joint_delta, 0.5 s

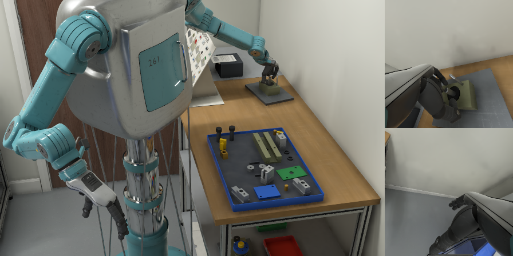R joints -22 29 46 123 53 -83 -15, 287 -482 1093, 0 0 -100, 100 0 0, 96, tips 15 -12 123, 21 106 124, 4 106 125. L joints -34 49 25 65 25 -42 71, 136 752 911, 1 0 -100, -9 -100 0, 26, tips 16 -18 107, 16 -74 108, 7 -44 73. Torso joints 515. Base. Camera 949 -1106 1888, -47 71 -52, 84 55 -1

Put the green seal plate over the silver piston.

L419513572586536451499501t500500500i500501500m500500501
